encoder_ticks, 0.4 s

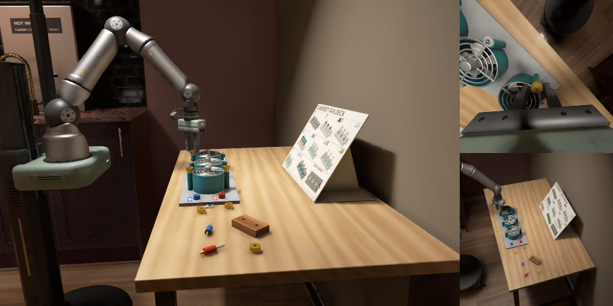R joints -41 33 -36 114 28 43 118, 494 96 99, -1 0 -100, -77 64 0, 33. Torso joints 533. Camera 559 -1179 374, 7 97 -23, 100 -7 -2
1578,2422,1634,3341,2367,2534,3392,33,533

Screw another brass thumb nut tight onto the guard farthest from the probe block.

1678,2359,1669,3304,2268,2594,3100,33,533
